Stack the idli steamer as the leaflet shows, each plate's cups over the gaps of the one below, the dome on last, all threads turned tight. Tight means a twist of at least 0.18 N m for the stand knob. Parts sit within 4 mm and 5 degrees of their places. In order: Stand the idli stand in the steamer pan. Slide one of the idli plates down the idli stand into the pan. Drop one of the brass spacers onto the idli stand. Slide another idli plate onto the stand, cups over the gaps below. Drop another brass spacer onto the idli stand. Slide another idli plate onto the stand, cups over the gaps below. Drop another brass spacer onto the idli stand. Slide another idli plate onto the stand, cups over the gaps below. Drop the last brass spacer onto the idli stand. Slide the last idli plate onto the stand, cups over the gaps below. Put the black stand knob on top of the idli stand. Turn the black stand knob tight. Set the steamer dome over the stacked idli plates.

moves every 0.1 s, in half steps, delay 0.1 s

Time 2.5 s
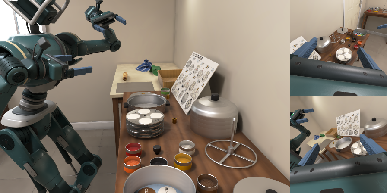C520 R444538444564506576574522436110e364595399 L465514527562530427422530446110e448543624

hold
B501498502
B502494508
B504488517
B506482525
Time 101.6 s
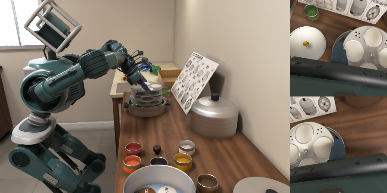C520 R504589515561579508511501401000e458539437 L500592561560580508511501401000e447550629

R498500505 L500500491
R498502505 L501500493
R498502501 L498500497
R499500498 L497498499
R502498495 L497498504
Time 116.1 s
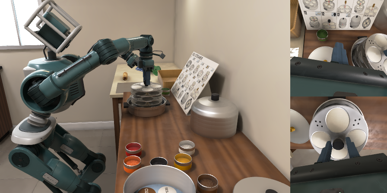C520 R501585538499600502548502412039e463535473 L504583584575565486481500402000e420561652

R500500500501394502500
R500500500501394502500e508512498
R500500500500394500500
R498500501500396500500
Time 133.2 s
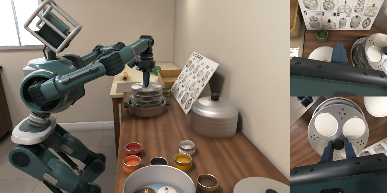C520 R501586538499600502549498587028e467544472 L503583584575565486481500402000e420561652

R500506500497610499500
R500506500497610499500
R500506500498610501500e493484504
R500506500498610501500
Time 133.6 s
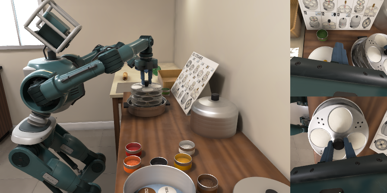C520 R501586538500600503598500522028e466541471 L503583584575565486481500402000e420561652

R500506500497610502500
R500506500497608502500
R502506499498608501500
R502506499498608501500e491484505
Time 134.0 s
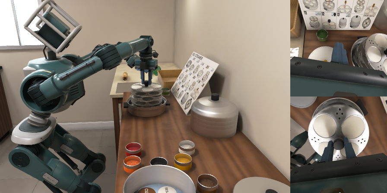C520 R501586538500600502582501443028e465538472 L503583584575565486481500402000e420561652

R502506499498610501500
R502506499498608501500
R502506499498610501500
R502506499498608501500e486480508
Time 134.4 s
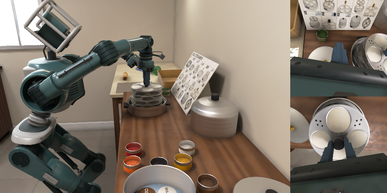C520 R500586538500600502512502401028e462534473 L503583584575565486481500402000e420561652

R502506499498608501500
R502506499498610501500
R501504497498610501500
R501504497498608501500
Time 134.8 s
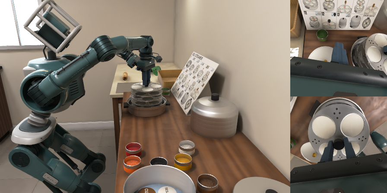C520 R500586539500600502435501424028e459530475 L503583584575565486481500402000e420561652

R501504497498610501500
R501504497498612501500e482480517
R501504497500610500500
R501504497500584500500
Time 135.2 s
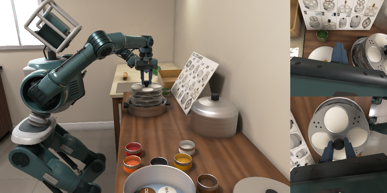C520 R500586539500600502400500498028e456525478 L503583584575565486482500402000e420561652

R501504497500540500500
hold
hold
R503504496500498500511
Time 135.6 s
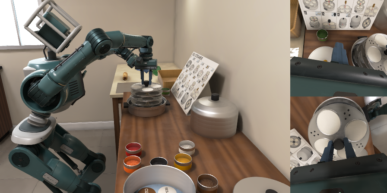C520 R500586539500600502401499515028e455524479 L504583584575565486481500402000e420561652

hold
hold
R501500502500500500500
R499498503500494500500
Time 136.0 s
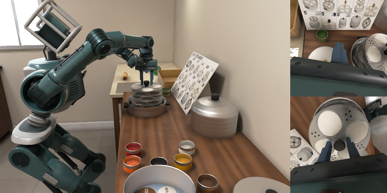C520 R501587538499600502401499515039e455525478 L504583584575565486481500402000e420561652

R498500501500458500500
R500500500501418502500
R500498500500402500500
R500498500500400500500
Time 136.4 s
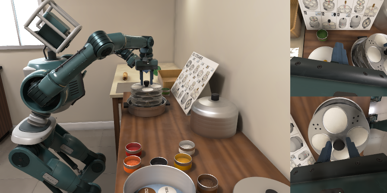C520 R501587538499600502406500465039e458527476 L504583584575565486481500402000e420561652

R500498500500400500500
R500500500500398500500
R500498500500400500500e510512494
R500498500500400500500
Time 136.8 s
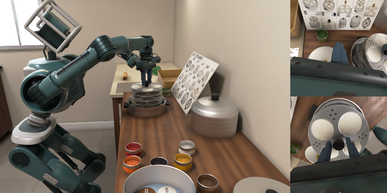C520 R501586538499600501457501410039e460531475 L504583584575565486481500402000e420561652

R500500500500400500500
R500502500501400502500
R500500500501398502500
R500500500500398500500
